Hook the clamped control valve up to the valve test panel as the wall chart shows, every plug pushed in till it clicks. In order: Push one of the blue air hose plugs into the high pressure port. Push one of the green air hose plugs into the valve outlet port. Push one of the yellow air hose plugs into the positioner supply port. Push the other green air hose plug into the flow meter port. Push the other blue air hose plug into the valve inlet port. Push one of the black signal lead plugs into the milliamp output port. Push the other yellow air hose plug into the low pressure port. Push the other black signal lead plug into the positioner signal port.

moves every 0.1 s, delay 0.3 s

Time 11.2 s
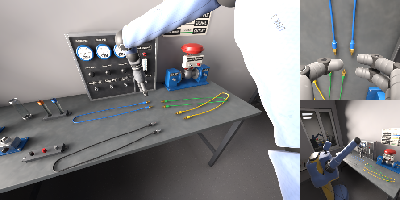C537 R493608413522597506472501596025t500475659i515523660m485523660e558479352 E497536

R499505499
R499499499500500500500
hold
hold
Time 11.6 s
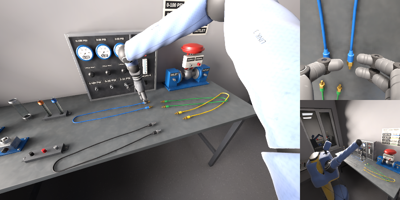C537 R492619413521597507469500595025t500475659i515523660m485523660e558484354 E497536

R499501499
R499503499
R499504499
R499504500e501513507
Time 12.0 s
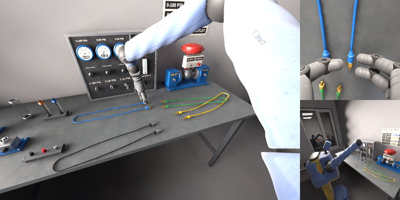C537 R493619413521597507469500595025t500475659i515523660m485523660e558484355 E497536

R499504499e504516509
R500505500e503516508
R498503501e499512506
R498503501
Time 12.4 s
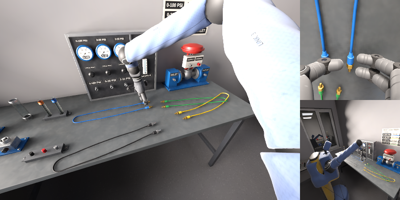C537 R492621413521597507469500595025t500475659i515523660m485523660e558486356 E497536

R498502502
R498503502500500499500
R499503501
R499502500
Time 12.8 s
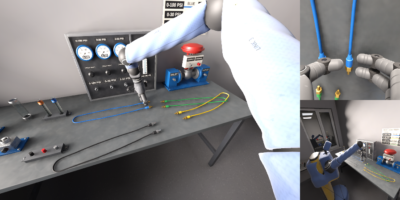C537 R492623414521597507469500595025t500475659i515523660m485523660e559491358 E497536

R499502499
R499502499
Ri500501500
hold
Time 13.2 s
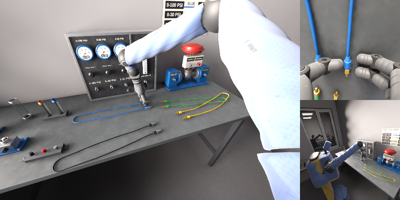C537 R492625415522597507469500595025t500475659i515523660m485523660e558492358 E497536

Ri500502501
hold
Rt500505500i500498502m500495500
Ri500497502
Rt500505500i500496501m500495500
Rt500504500i500496501m500495500
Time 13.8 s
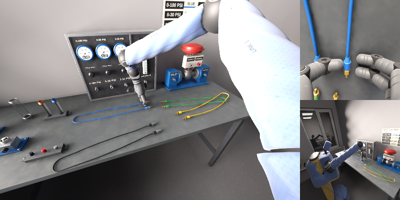C537 R492625415522597507469500595024t500476659i515522659m485522660e558492359 E497536

Ri500496501m500495500
Rt500503500i500496501m500495500
Rt500500499i500496501m500499500
Rt500498500i500496501
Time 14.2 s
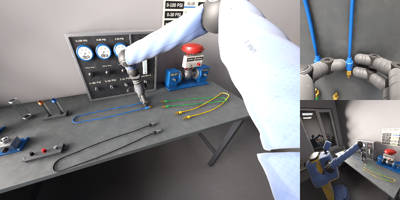C537 R492625415522597507469500595013t500481659i515518659m485517660e558492359 E497536

Ri500496501
Ri500496501
Ri500496501
Rt500502499i500501500m500499499
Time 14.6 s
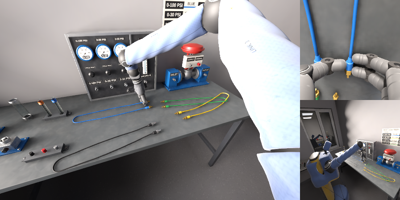C537 R492625415522597507469500595010t500480659i515512659m485515661e558492359 E497536

Rt500510495i500496497m500493496
Rt500517490i500491494m500487493
Rt500521487i500485492m500482490
hold
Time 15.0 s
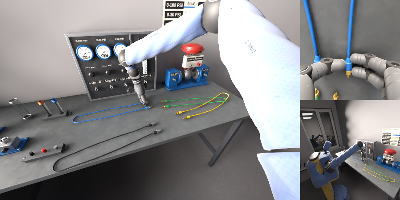C537 R492625415522597507469500595008t500481658i515510659m485514660e558492359 E497536

Ri500485492
Rt500521487m500481490
Ri500485491
R500498499
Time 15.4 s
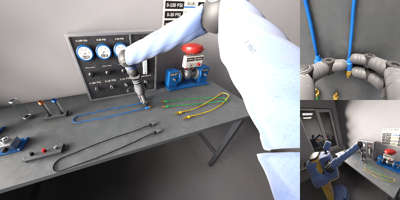C537 R492625415522597507469500595006t500483658i515510659m485514660e558492359 E497536

R499484499500496500500
R497469498500491500500t500520487i500485491
R491459494500487500500t500517490i500487493m500484491e499473486
R483460490500483500500t500516491i500488494m500485492e494473485
R475468488500481500500t500517490i500487493m500484491e489479488
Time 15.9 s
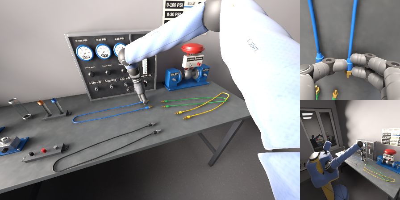C537 R492621415522597508465500594006t500484659i515510659m485514661e558491358 E497536

R470479486499481500500t500519488i500485492m500482490e486486491
R467488484499482500500t500520486i500483490m500480488e483491493
R465492483499482500500t500521486m500479488e481494495
R464494482499481500500m500480488e481494495
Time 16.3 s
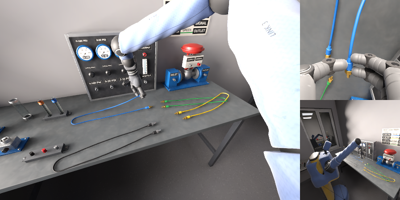C537 R482607411518597513440500580006t500484659i515510660m485514661e555478351 E497536

R463493482499481501500t500517489i500486492m500483490e481494495
R463494482500482501500i500487493m500483491e481496495
R464494482500482501500t500518488i500486492m500482490e481497495
R464494482499481501500t500516490i500487493m500484491e481497495
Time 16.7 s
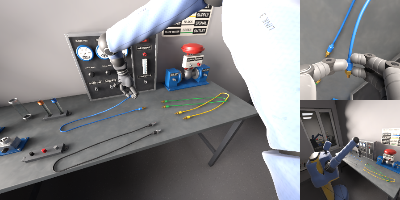C537 R467604404514598516421501561006t500484659i515510660m485514662e547474348 E497536

R464493483499481500500t500517489i500486492m500483490e480496494
R463494483500481500500t500519488i500485491m500481489e479497494
R463494482500481501500m500482489e480498494
R463494482499481501500e481498494
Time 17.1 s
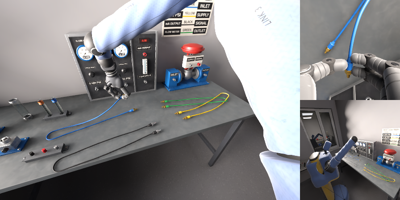C537 R452602397509598519407502537006t500484659i515510660m485514662e539471344 E497536

R464494483499482500500t500518489i500486492m500483490
R464494484500482500500t500519487i500485491m500481489
R465495487500481500500t500517490i500487493m500484491
R467497495500481501500t500518489i500486492m500483490e480502495
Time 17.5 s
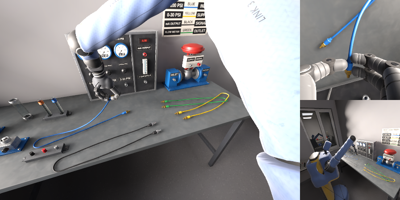C537 R439600390504598520401502513006t500484659i515510660m485514662e532469342 E497536

R468500505499481501500
R472505520499482501500t500520487i500485491m500481489
R476508532500483500500t500521486i500483490m500480488
R482508534501486501500t500522485i500482489m500479487e487525513
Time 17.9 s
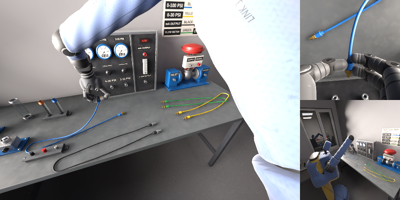C537 R422599388498598519402502482006t500484660i515510660m485514662e521469338 E497536

R488506528501490501500e494525515
R496503516
R500500505
Ri500483490m500480488
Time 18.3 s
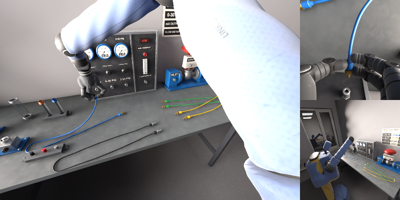C537 R414602401495598518407502462006t500484660i515509660m485514662e515478342 E497536

Rt500518488i500486492m500482490
R500499499t500517489i500487492m500483491
hold
R500499500
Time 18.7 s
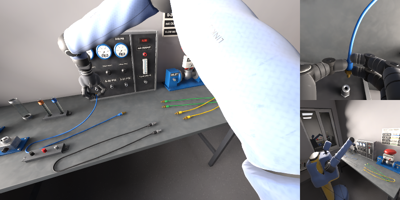C537 R414603402494598519408502461006t500484660i515509661m485514662e515479342 E497536

R499498502
R498498503500501500500
R498498503
R498498504499502500500
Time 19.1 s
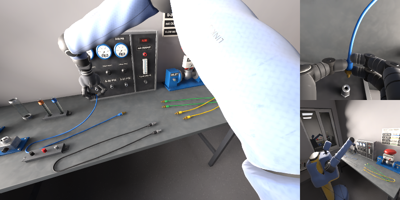C537 R414603403494598519408502461006t500483660i515509661m485514662e515479342 E497536

R498498504
R498498504500501500500
R498498503500501500500
R498498503500502500500
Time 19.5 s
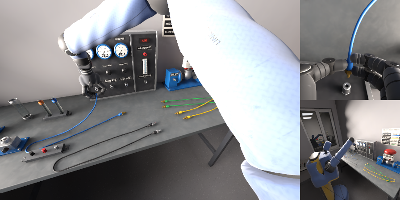C537 R413602405494598518407501464006t500483660i515509661m485514662e514480343 E497536

R498498503
R498498504500501500500
R498498504500501501500
R498499504500502501500
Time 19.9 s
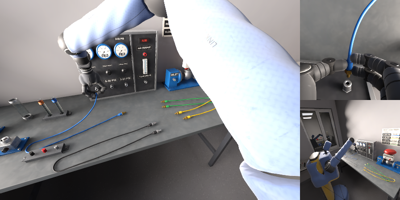C537 R412602406495598518406501466006t500483660i515509661m485514662e512481343 E497536

R499498504
R498498504500501500500e497511506
R498498504e498514508
R498499504e497513507
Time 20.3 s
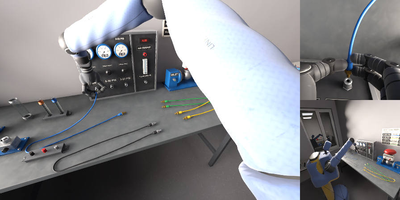C537 R411602409494598518405500468006t500483660i515509661m485514662e511483343 E497536

R499499504e495508503
R498498504
R498497504500500500500
R499498505
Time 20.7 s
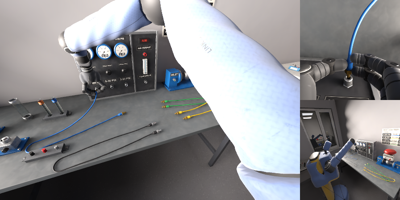C537 R410602411494598517405500468006t500483660i515509661m485514662e511486345 E497536

R498499506t500519487i500485491m500482489
R498498507t500521486i500484490m500480488
R498498506t500523484i500482488m500479486
R498498507m500479487
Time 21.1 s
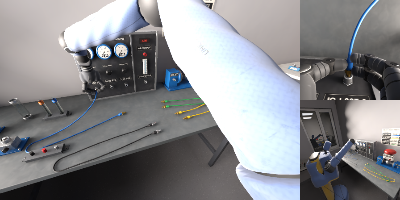C537 R410602413494598517405500468006t500483660i515509661m485514662e509487345 E497536

R498499508
R498499508
R498498507
R498498508
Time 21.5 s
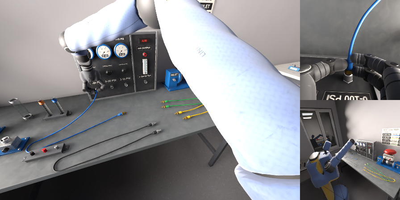C537 R409602415494598517405500468006t500484660i515509661m485514662e508488346 E497536

R500499500500500500500
hold
hold
hold
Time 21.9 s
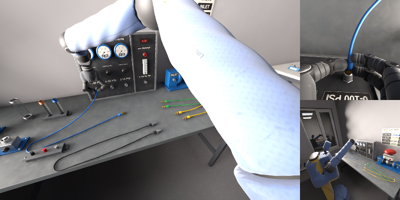C536 R409602415494598517405500468006t500483660i515509661m485514662e507489346 E497536

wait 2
R500498499t500522485i500483489
Rt500515490i500491493m500487491
Rt500502496i500505497m500500496
Rt500493499i500513499m500509498
R500498498t500490500i500514500m500510498
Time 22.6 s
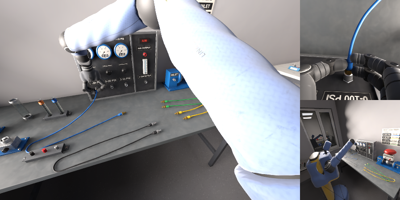C537 R409602415494598517405500468006t500483660i515509661m485514662e508488345 E497536

Rt500490501
Rt500496500m500504500
Ri500501500
Rt500501500
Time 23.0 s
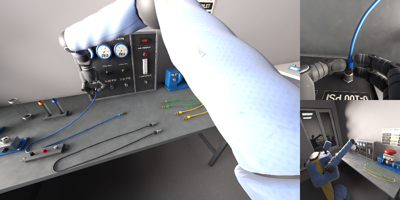C537 R409602414494598517405500468018t500479658i515519659m485520660e508488345 E497536

hold
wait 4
R502498499
hold
hold
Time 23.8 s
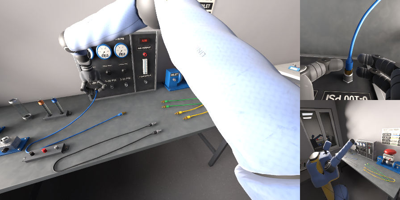C537 R409602414495598517405500468026t500475659i515524660m485524660e508488345 E497536

hold
R503486488
R508473476500498500500
R514466464501494500500
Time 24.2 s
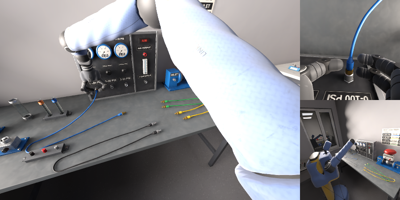C537 R410602414494598517405500468026t500475659i515524660m485524660e509488345 E497536

R519470459500490500500e533469492
R533478468500486500500e544472496
R547488483499483500500e555478501
R556496497499483500500e559486505
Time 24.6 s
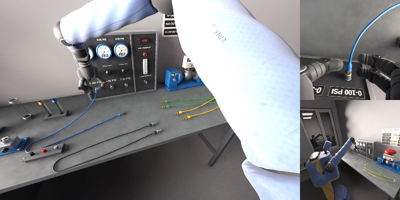C537 R414592403493598518407501463026t500475659i515524660m485524660e516480343 E497536

R558500505499483500500e558491505
R557501508499484500500e556495504
R556501509500484500500e554496501
R555501510500485500500e551497500
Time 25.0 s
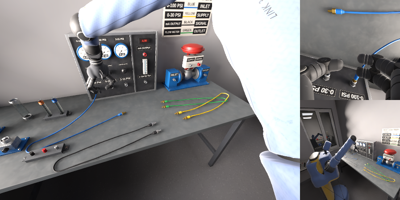C537 R433588398489598516418501442026t500475659i515524660m485524660e538469342 E497536

R555501510500485500500e549499498
R555502511500485500500e548500497
R555503511500485500500e546501495
R555501510500485500500e544500494
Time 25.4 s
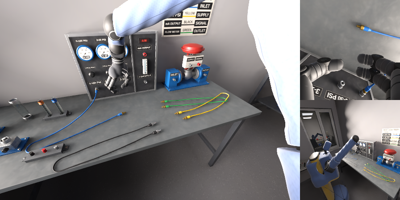C537 R460589403485598513436500423026t500475659i515524660m485524660e566465342 E497536

R555501510500485500500e548509497
R555502510500485500500e551516500
R555503511500485500500e551522501
R555502511500485500500e549523500
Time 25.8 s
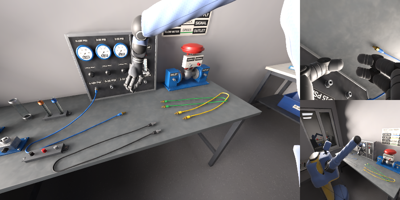C537 R484590408481598510455500411026t500475659i515524660m485524660e587466339 E497536

R555502511500485500500e548526499
R554503510500485500500e542523497
R553507510500484500500e538525498
R550515509500483500500e532526501
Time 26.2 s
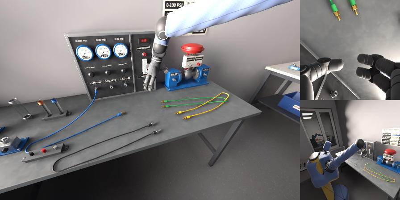C537 R505591412479598506474500403026t500475659i515524660m485524660e603472339 E497536

R544525508500483500500e527531505
R527530505500486499500e515528509
R510529502500490499500
R500517500501495499500
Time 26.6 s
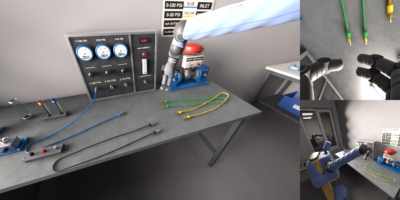C537 R529598417476597499501500400026t500475659i515524660m485524660e624486338 E497536

hold
hold
hold
hold
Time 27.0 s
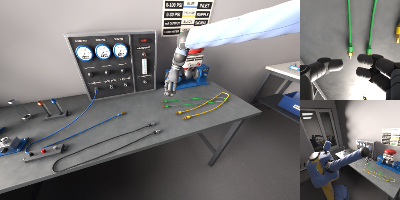C537 R532607418477597497511500401026t500475659i515524660m485524660e625491340 E497536

R499499499
R498499499
hold
R498498499
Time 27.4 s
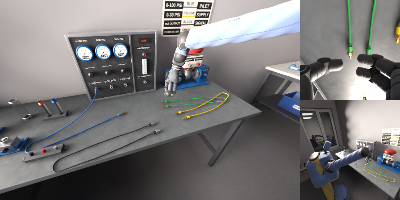C537 R532607418477597498510500401026t500475659i515524660m485524660e625491340 E497536

hold
hold
R499499499
R499504499500499500500
R499514499500497500500
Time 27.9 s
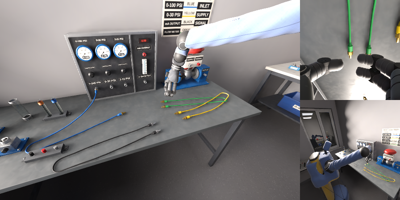C537 R532607418477597498510500401026t500475659i515524660m485524660e625491340 E497536

R499522500500495500500
R499527500500495500500e499523512
R499526500500496500500e503528512
R500523499e503524510
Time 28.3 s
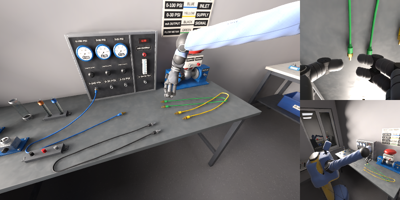C537 R532612418478597497514500401026t500475659i515524660m485524660e624494343 E497536

R499517499
R499512499
R499508499
R499505499
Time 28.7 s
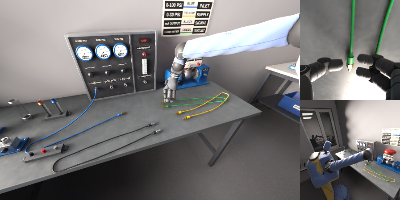C537 R532622418478597495518499402026t500475659i515524660m485524660e625501345 E497536

R499503499
hold
Rt500504500i500497501m500496500
Rt500505500i500496501
